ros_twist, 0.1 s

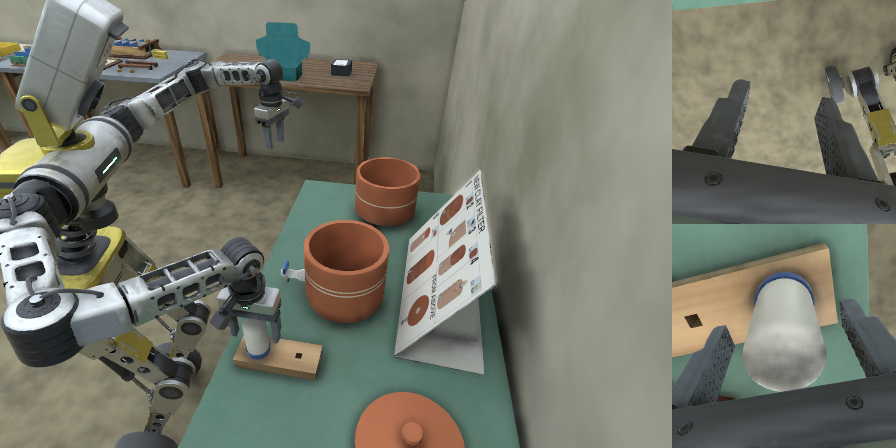R 458 -299 903, 0 0 -100, -97 22 0, 80. L 456 319 1046, 0 0 -100, -51 -86 0, 50. Base. Camera 600 -828 1585, 3 80 -60, 100 -4 1

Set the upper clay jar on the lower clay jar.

right_twist: {linear: {x: 0.001, y: 0.001, z: 0.000}, angular: {x: -0.04, y: 0.07, z: 0.00}}
right_gripper: {position: 0.042}
left_twist: {linear: {x: 0.000, y: 0.000, z: 0.000}, angular: {x: 0.00, y: 0.00, z: 0.00}}
left_gripper: {position: 0.050}
cmd_vel: {linear: {x: 0.000, y: 0.000}, angular: {z: 0.00}}
